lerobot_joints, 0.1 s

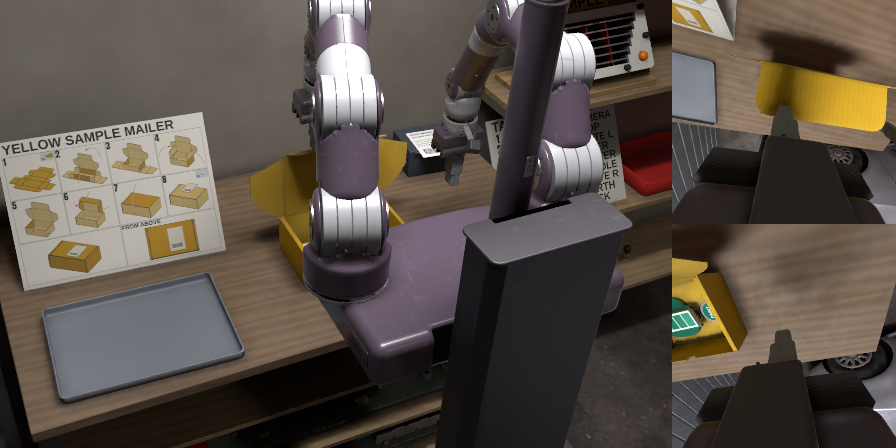R joints 9 27 46 77 1 30 -9, 455 -254 1011, 1 1 -100, -2 -100 -1, 0. L joints -19 29 19 85 -3 42 21, 501 43 1137, 11 0 -99, 0 -100 0, 0. Torso joints 871. Base. Camera -860 650 2050, 72 -35 -60, -41 -91 3
{"right_j1.pos": 9.4, "right_j2.pos": 26.5, "right_j3.pos": 46.1, "right_j4.pos": 76.9, "right_j5.pos": 0.6, "right_j6.pos": 30.1, "right_j7.pos": -9.0, "right_grip.pos": 0, "left_j1.pos": -19.1, "left_j2.pos": 28.8, "left_j3.pos": 18.7, "left_j4.pos": 84.8, "left_j5.pos": -2.9, "left_j6.pos": 41.7, "left_j7.pos": 21.3, "left_grip.pos": 0, "t1.pos": 871.4, "forward.pos": 0.0, "left.pos": 0.0, "turn_left.pos": 0.0}

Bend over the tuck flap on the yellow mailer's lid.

{"right_j1.pos": 9.4, "right_j2.pos": 26.4, "right_j3.pos": 46.2, "right_j4.pos": 77.1, "right_j5.pos": 0.6, "right_j6.pos": 30.1, "right_j7.pos": -9.0, "right_grip.pos": 0, "left_j1.pos": -19.1, "left_j2.pos": 32.1, "left_j3.pos": 20.5, "left_j4.pos": 84.7, "left_j5.pos": -1.1, "left_j6.pos": 40.3, "left_j7.pos": 20.1, "left_grip.pos": 0, "t1.pos": 871.3, "forward.pos": 0.2, "left.pos": 0.0, "turn_left.pos": 0.0}
